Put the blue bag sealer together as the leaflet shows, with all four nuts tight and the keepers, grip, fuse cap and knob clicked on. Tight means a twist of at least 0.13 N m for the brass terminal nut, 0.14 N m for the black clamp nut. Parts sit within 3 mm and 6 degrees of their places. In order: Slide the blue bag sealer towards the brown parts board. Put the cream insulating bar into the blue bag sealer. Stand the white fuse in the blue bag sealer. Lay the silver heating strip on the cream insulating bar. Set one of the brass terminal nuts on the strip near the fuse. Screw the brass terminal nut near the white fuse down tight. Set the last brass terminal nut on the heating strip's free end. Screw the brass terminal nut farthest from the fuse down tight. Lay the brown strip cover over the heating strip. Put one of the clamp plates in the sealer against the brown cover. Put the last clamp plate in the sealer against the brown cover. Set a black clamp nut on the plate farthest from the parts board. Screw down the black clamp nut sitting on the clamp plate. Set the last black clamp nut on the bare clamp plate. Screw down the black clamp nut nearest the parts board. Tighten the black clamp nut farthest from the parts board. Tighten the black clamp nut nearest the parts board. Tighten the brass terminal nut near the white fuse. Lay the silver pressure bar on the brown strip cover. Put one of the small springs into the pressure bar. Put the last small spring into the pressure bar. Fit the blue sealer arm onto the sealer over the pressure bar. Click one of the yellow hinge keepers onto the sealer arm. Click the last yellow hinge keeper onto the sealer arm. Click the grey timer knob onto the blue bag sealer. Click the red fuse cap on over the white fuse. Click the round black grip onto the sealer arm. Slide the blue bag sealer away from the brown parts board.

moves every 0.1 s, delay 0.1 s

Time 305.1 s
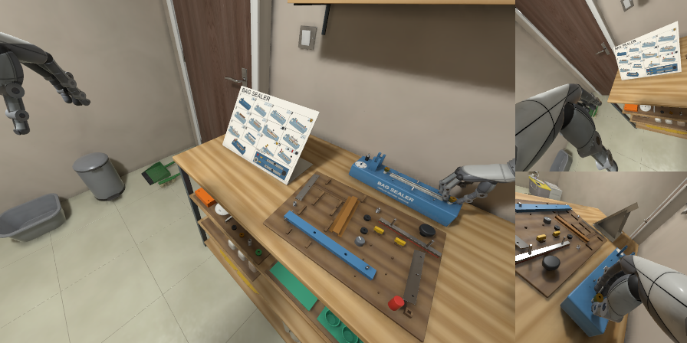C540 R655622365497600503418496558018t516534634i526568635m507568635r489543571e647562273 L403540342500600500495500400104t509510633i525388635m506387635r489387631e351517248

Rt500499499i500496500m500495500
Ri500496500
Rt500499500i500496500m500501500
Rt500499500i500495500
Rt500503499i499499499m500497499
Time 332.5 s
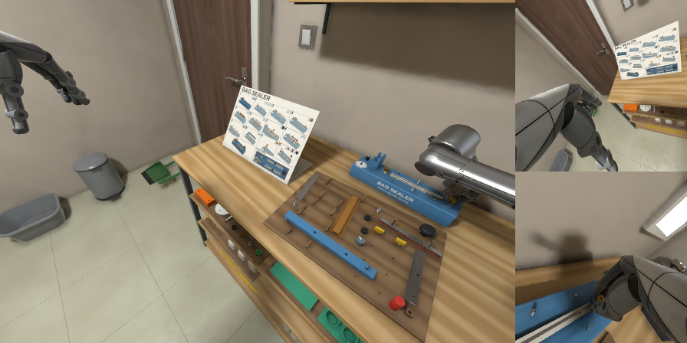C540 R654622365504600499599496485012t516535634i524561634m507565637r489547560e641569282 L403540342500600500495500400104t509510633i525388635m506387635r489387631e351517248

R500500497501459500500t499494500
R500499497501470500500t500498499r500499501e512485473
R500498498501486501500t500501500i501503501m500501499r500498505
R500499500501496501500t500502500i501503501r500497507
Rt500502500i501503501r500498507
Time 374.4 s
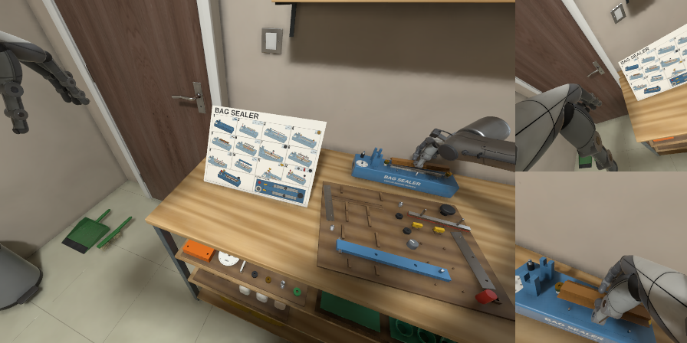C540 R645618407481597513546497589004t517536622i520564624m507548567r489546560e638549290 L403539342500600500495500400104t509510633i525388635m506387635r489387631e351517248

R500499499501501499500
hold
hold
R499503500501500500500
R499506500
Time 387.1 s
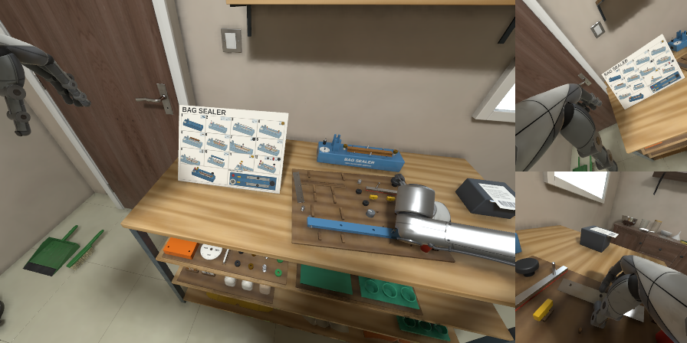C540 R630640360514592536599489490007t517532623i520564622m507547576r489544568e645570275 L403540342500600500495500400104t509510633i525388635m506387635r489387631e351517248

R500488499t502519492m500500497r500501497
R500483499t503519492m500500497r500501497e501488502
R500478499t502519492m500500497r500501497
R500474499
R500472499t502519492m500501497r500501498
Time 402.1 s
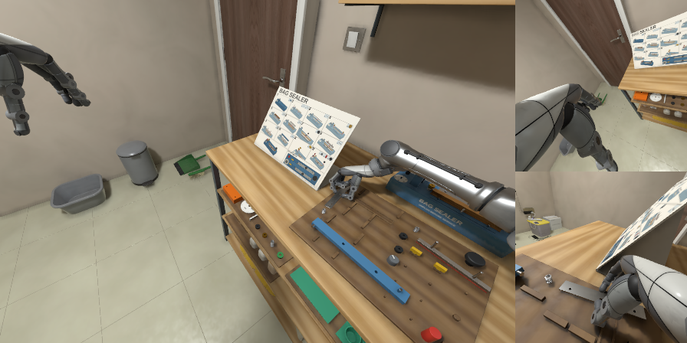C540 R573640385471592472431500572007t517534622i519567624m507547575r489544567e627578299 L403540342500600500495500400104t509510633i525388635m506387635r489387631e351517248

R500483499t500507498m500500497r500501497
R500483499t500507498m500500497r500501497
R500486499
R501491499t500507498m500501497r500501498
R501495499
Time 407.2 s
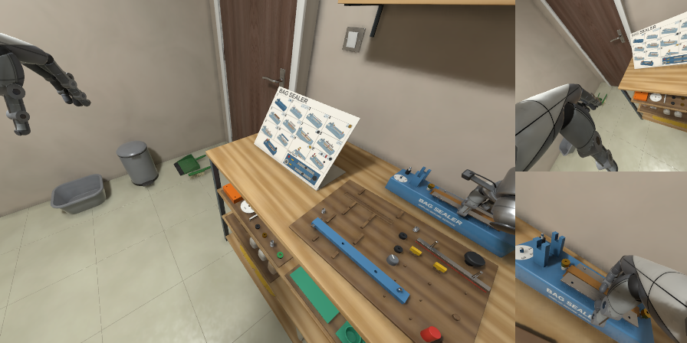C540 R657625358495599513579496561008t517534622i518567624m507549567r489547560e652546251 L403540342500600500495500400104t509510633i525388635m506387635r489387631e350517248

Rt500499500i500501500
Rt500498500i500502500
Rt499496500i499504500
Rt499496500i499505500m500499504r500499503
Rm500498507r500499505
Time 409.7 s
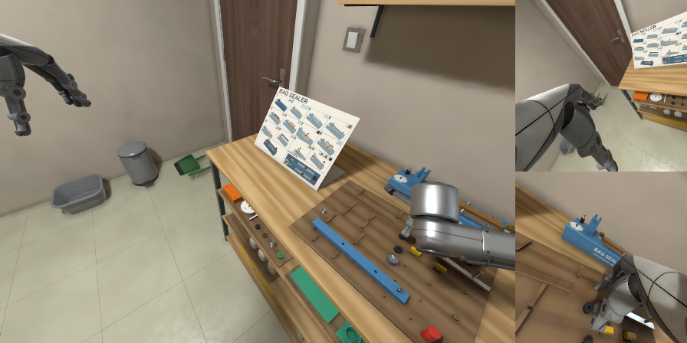C540 R612632342503600503589496545016t516528622i518574623m507547580r489543571e649562266 L403540342500600500495500400104t509510633i525388635m506387635r489387631e351517248

hold
hold
R500499499
R500499499
R501503499
R502507499
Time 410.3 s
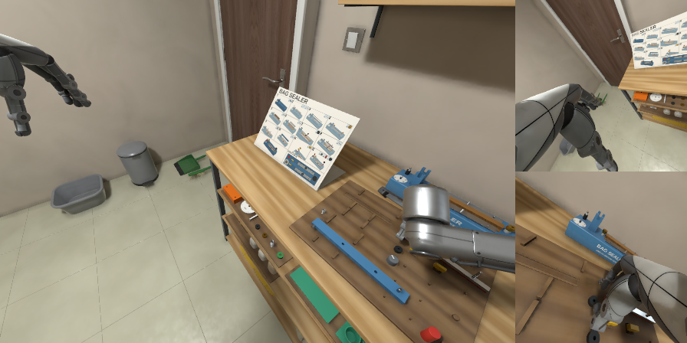C540 R610634341503600501589497545016t516528622i518574623m507547580r489543571e648565269 L403541342500600500495500400104t509510633i525388635m506387635r489387631e351517248

R501511499501500499500
R500512499
R500512499
R501509499
R500505499
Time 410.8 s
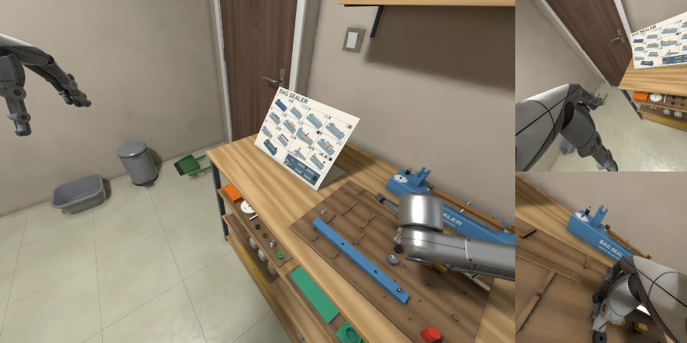C540 R610640341504600502589496545016t516528622i518574623m507547580r489543571e647569269 L403541342500600500495500400104t509510633i525388635m506387635r489387631e351517248

hold
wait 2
Rt500504500i500497500
Rt501505500i501495500
Rt501505500
Rt501505500i501495500
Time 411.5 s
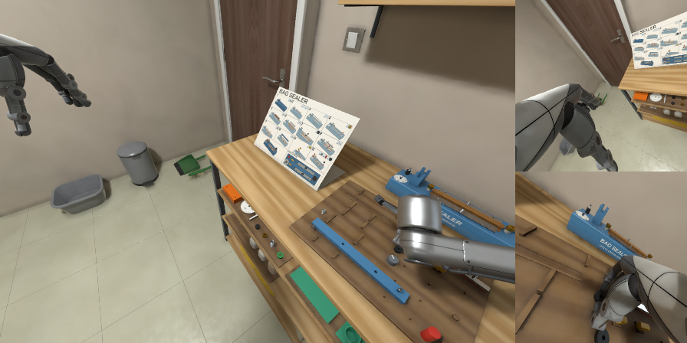C540 R610640341504600502589496545011t517532622i518570623m507547580r489543571e647570269 L403541342500600500495500400104t509510633i525388635m506387635r489387631e351517248

Rt501505500i500495500
Rt501505500i500495500
Rt500502499i500498499
Rt500506498i501495497m500500497r500501498
Rt501509496i502491495r500500497
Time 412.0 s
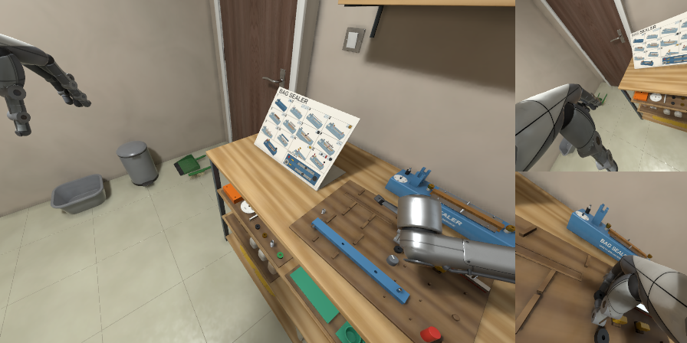C540 R610640341504600502589496545006t517535623i518567624m507547580r489543571e647569269 L403541342500600500495500400104t509510633i525388635m506387635r489387631e351517248

Rt501509497m500500496r500500497
R500497499t500510497i501491496m500500497r500500497
R500492499t500509498i501491497m500500497r500500497
R500487499t500509498m500500497r500500497
R500484499t501509497m500500497r500501497
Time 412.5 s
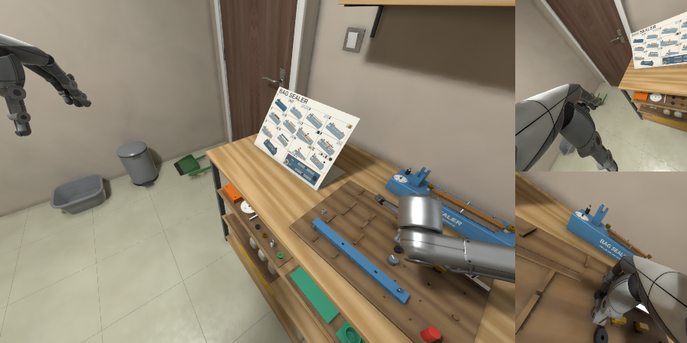C540 R610639341504600502589496545005t517536622i518566623m507547575r489544566e647569268 L403541342500600500495500400104t509510633i525388635m506387635r489387631e351517248

R501484499t501509497m500500497r500501497
R500487499t501509497m500500497r500501497
R500491499t501509497m500500497
Rt500509497m500501497r500501498
Rt500509497
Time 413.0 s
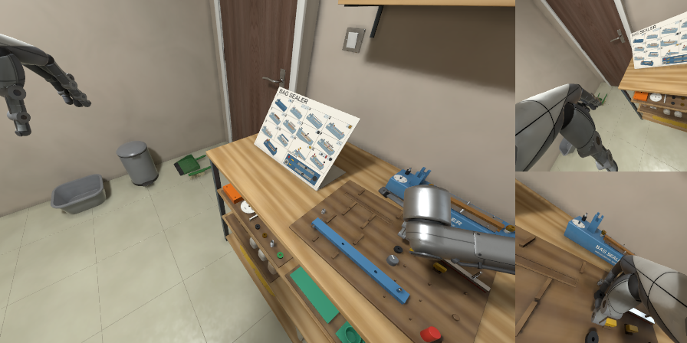C540 R610632341504600502589495545005t517536622i518566623m507547569r489545561e648565268 L403541342500600500495500400104t509510633i525388635m506387635r489387631e351517248

Rt500509497r500502499
R500499499t500509497
R500495500t500509497
R500489500t500509497
R500486499t500509497
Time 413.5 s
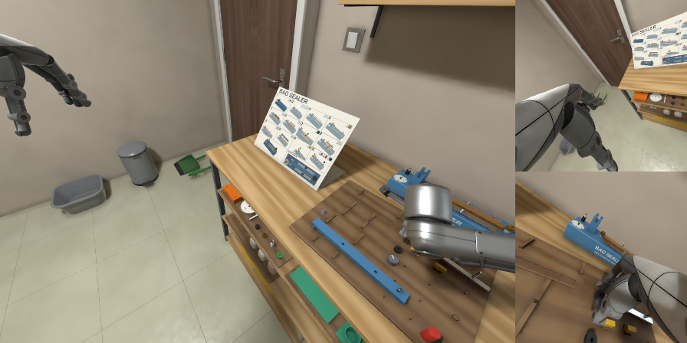C540 R610631341504600502589496545005t517536622i518566623m507548568r489547560e648565268 L403541342500600500495500400104t509510633i525388635m506387635r489387631e351517248

R500485499t500509497
R500488499t500509497
R500493499t500509497
Rt500509497
Rt500509497
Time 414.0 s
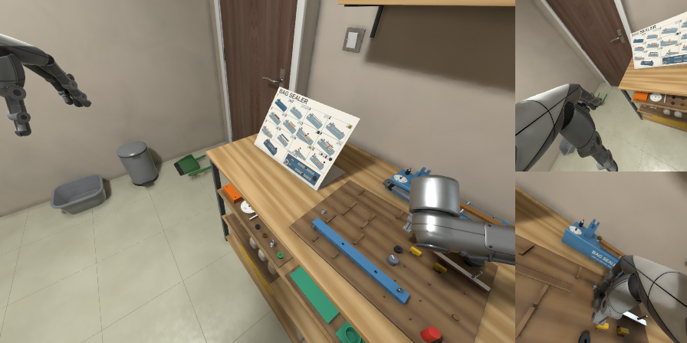C540 R610626341504600502589496545005t517536622i518566623m507548568r489547560e649562268 L403541342500600500495500400104t509510633i525388635m506387635r489387631e351517248

Rt500509497
Rt500509497
Rt500509497 B499499500
Rt500509498 B492494499
Rt500509498 B482485498
Rt500509497 B473478497
Rt500509497 B473478497
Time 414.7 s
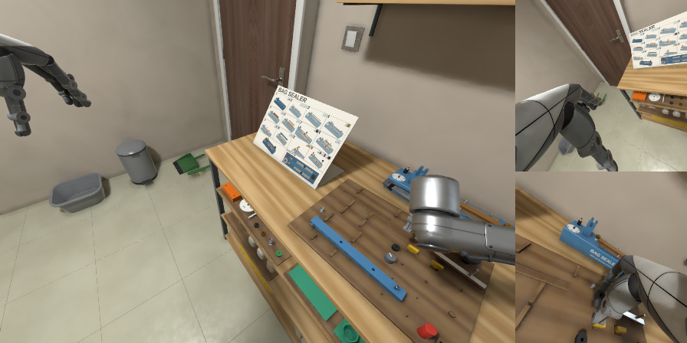C541 R611626340504600502589495545005t517536622i518566623m507548568r489547560e650561266 L404541341501600499495499400104t509510633i525388635m506387635r489387631e352517246

R503500497500500501500t500509497 B482486498
Rt500509497i502490496
Rt500509497
Rt500509497
Rt499509497
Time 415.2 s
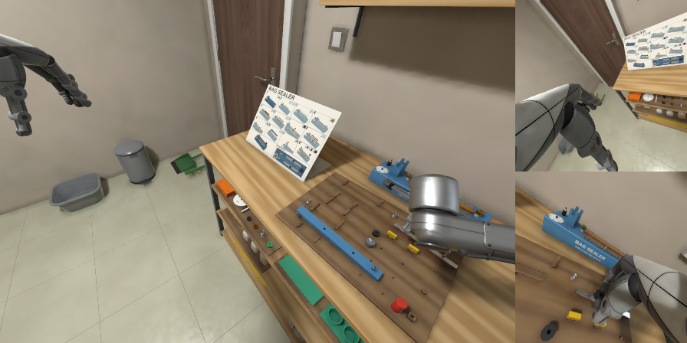C541 R610626341504600501589496545005t517536622i519566623m507548568r489547560e649562267 L403541342500600499495499400104t509510633i525388635m506387635r489387631e351517248

Rt499509497
R502498496t499509497
Rt499509497
Rt499509497
Rt499509497
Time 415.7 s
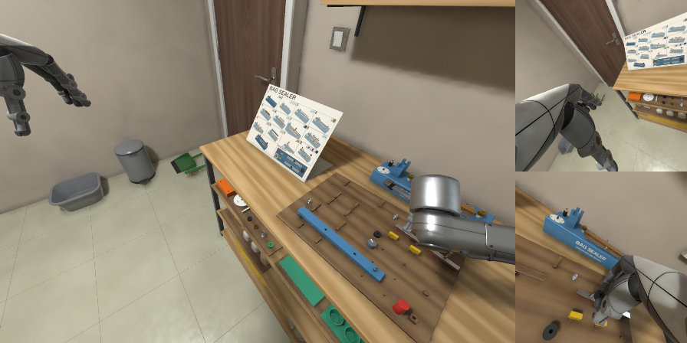C540 R610626341503600502589496545005t517536622i519566623m507548568r489547560e648561268 L403540342500600500495500400104t509510633i525388635m506387635r489387631e350517249

Rt499509497
R501498499500499500500t499509497
R506494502501494500500t499509497
R512489508501488501500t499509497
R522488514502478501500t499509497
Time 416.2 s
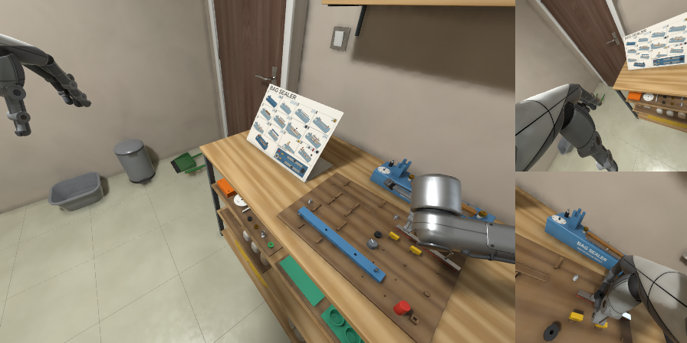C540 R611625342503600502588496548005t517536622i519566623m507548568r489547560e649560267 L403541342500600500495500400104t509510633i525388635m506387635r489387631e351517248

R531489520503469502500t499509497
R536491522503464502500t499509497
R537492523504463501500t499509497
R536494523505463501500t499509497
R535495523506464501500t499509497
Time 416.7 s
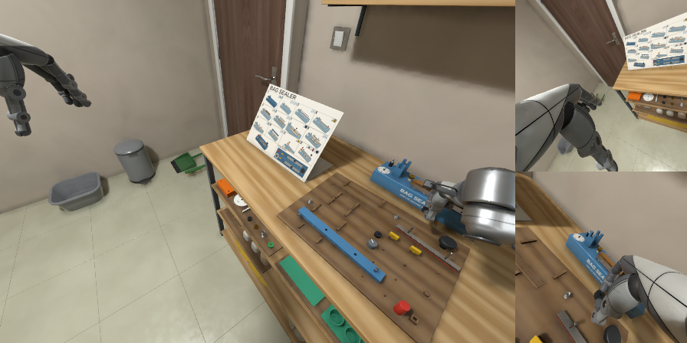C540 R627621354499600506546496588005t517536622i519566623m507548568r489547560e652544250 L403540342500600500495500400104t509510633i525388635m506387635r489387631e350517248

R532496520505468501500t499509497
R528496517505473501500t499509497
R525496515505476500500t499509497e497491513
R523497514504478499500t499509497e497494516
R522497514504480499500t499509497e497499518
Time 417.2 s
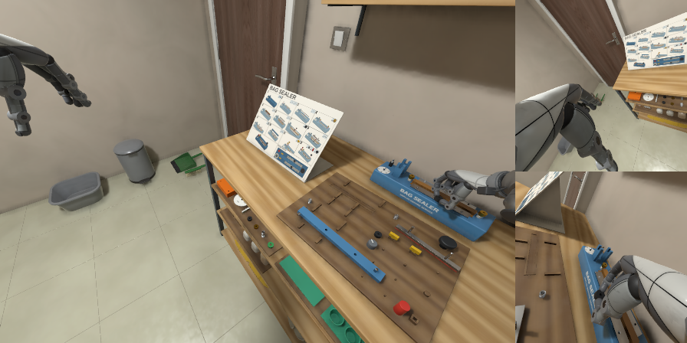C540 R642620364494599510496489599005t517536622i519566623m507548568r489547560e651539252 L403540342500600500495500400104t509510633i525388635m506387635r489387631e350517248

R519499512503481499500t499509497e498509518
R518499513503481499500t499509497e499522519
R523500516503475499500t499509497e497539527
R528501519504470499500t499509497
R525503517504472499500t499509497
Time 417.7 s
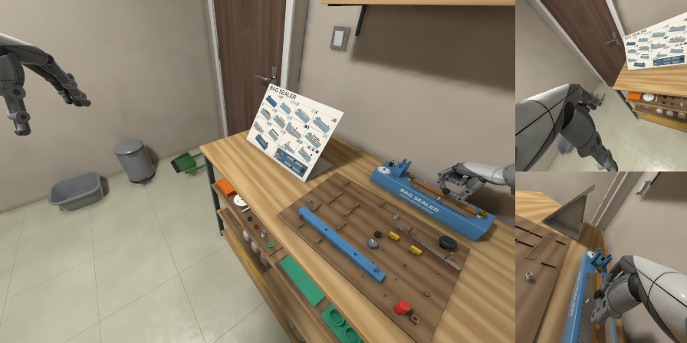C540 R652619371491599513463484592005t517536622i519566623m507548568r489547560e651548261 L403540342500600500495500400104t509510633i525388635m506387635r489387631e351517248

R518505513503479499500t499509497
R508504506502488499500t499509497
Rt499509497
R500498498t499509497
Rt499509497
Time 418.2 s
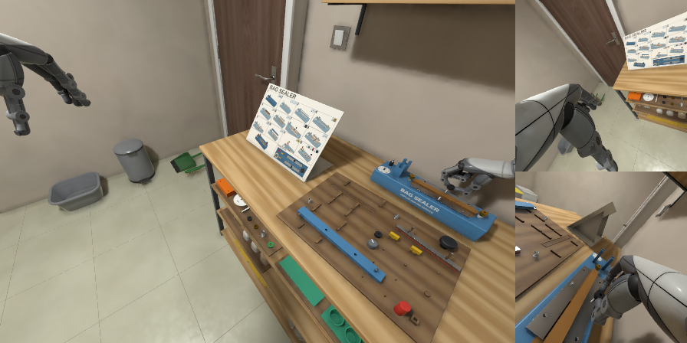C540 R660621377487598515437480575005t517536622i519566623m507548568r489547560e645561277 L403540342500600500495500400104t509510633i525388635m506387635r489387631e350517248

R500499499499501499500t499509497
R498502500t499509497
R497505500498501499500t499509497
R497507500t499509497
R498507499t499509497
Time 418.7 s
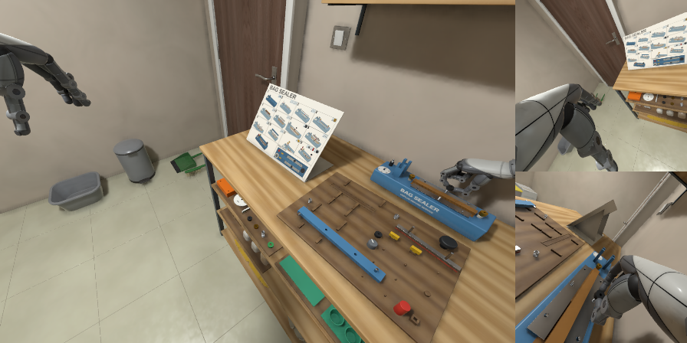C540 R660623377488598514437482576005t517536622i519566623m507548568r489547560e644561278 L403540342500600500495500400104t509510633i525388635m506387635r489387631e350517248

R499505499t499509497
Rt499509497
Rt499509497
Rt499508498
R499498498501501499500t498507498
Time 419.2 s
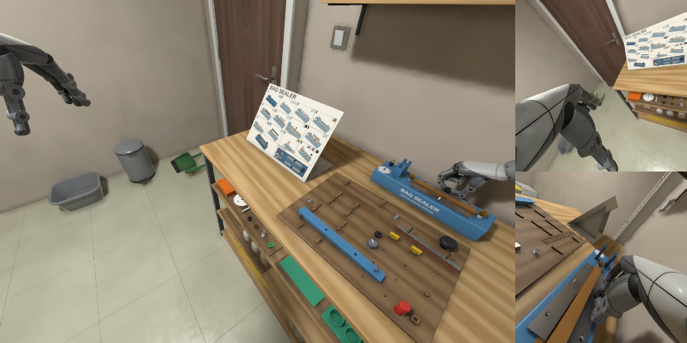C540 R659625377488598513437483576003t518538622i519565623m507548568r489547560e644562278 L403540342500600500495500400104t509510633i525388635m506387635r489387631e350517248

R499499498500510499500t498507498
R499499498500521500500t498507498
R499499497500528500500t498507497e513476469
R499498497501529500500t498507497
R498498497501519500500t498508497
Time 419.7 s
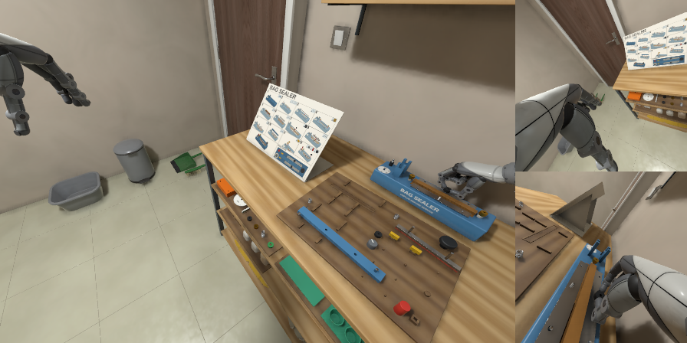C540 R659625377493599515458484589003t517537622i519565623m507548568r489547560e648557269 L403540342500600500495500400104t509510633i525388635m506387635r489387631e350517248

Rt498508498
Rt498508498
R499499498501500500500t499508497
Rt499508497
Rt499507498i501492497
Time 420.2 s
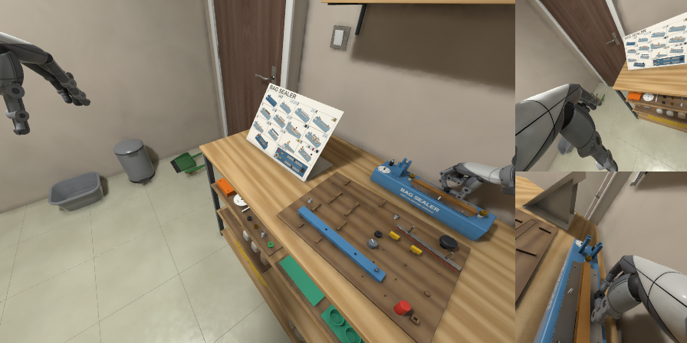C540 R659625377495599517473483595004t517536622i519566624m507548568r489547560e649551265 L403540342500600500495500400104t509510633i525388635m506387635r489387631e350517248

Rt500503500i501497499
Rt500500501i500499500
Rt500499500i500500499
R499499500499498500500i500500499
R499499501496488498500t500499499i500500499
